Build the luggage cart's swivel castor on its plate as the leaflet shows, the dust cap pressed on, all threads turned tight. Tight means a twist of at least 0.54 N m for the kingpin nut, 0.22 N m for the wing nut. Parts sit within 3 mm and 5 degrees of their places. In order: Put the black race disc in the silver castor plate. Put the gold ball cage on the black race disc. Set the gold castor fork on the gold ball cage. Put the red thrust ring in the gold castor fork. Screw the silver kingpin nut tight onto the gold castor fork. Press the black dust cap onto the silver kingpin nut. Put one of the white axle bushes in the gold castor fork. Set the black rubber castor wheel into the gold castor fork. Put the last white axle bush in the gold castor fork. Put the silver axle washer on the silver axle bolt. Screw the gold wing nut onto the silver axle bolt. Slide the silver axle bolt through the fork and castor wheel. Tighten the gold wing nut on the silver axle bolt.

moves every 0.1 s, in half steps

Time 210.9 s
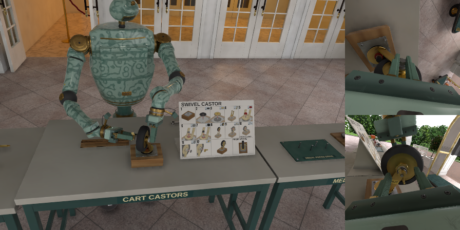C530 R466680510598499479481458411057e364671576 L484685505489593465479463409015e512640593

R498498501
R496498498
R484492487
R472482478498500501500
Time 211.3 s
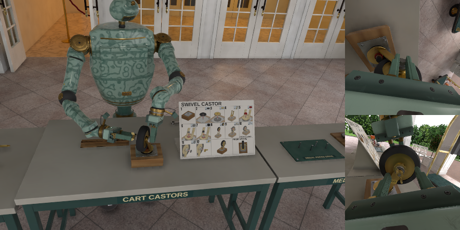C530 R465680509598499478480459411060e363671575 L484685505489593465479463409015e512640593

R480472489492500503500
R496464505485500503500
R500464500481500504500
R498468487479500505500
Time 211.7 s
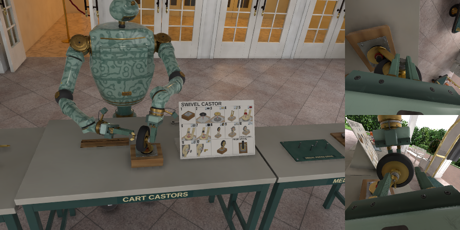C530 R462672507598500479482448416060e359668574 L484685505488593465479463409015e512640593

R495474476479500505500
R492480471481500504500
R492500474481500504500
R494514477481500504500
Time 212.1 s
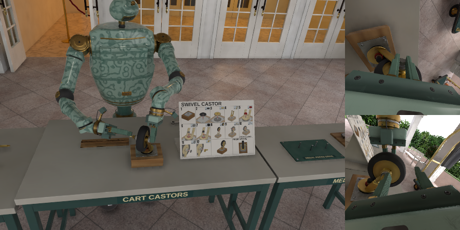C530 R461671502598500479484436425060e362666571 L484685505489593465479463409015e512640593

R497522482481500504500
R497524485479500505500
R500526500479500505500
R504526517481500504500
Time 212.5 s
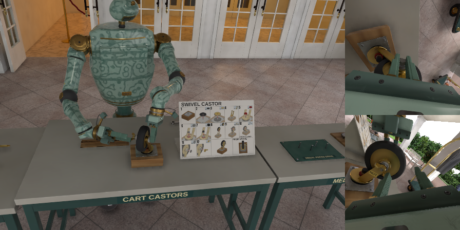C530 R461676500598499479486425436060e366668572 L484685505488593465479463409015e512640593

R506520530481500504500 L498498501500500500500
R508512536481500504500e485516520
R509498537480500507500e478512518
R510484539480500507500e477510516
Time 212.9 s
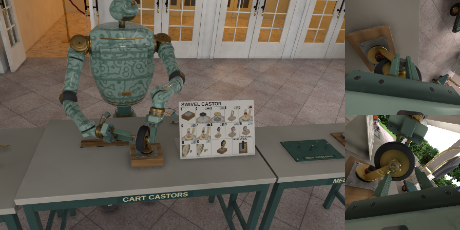C530 R462677507598500478488415448060e364671576 L484685505488593465478464409015e512640593

R510474539481498504500
R511470536481498504500
R505466521481498504500
R501464504481498504500 L501498502
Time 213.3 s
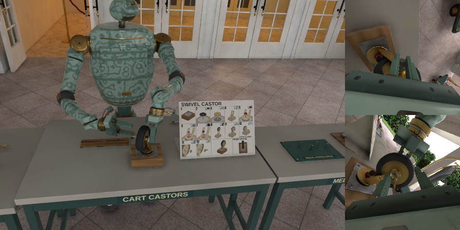C530 R464672512598500478491409460060e360672578 L484685505489593465479463409015e512640593

R497466490481500504500
R495470479480500502500
R493484476480500502500
R493500473481500504500
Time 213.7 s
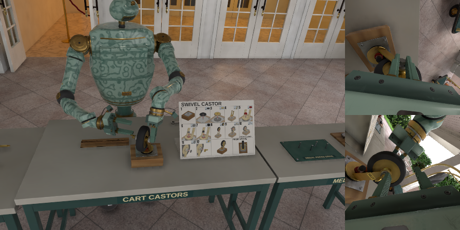C530 R463667508598499479494403475060e361670575 L484685505489593465479463409015e512640593

R492510471481500504500
R493516476481500504500
R497524490481500504500
R501530504479500505500
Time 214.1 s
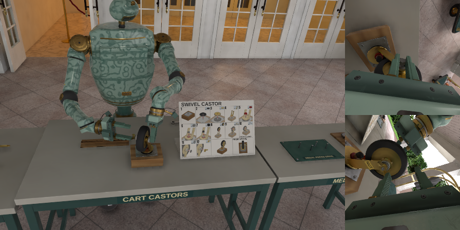C530 R462671504598499479497401490059e365670575 L484685505489593465479463409015e512640593

R504530517479500505500
R507526527482500505500
R509518537482500505500
R511506544480500507500
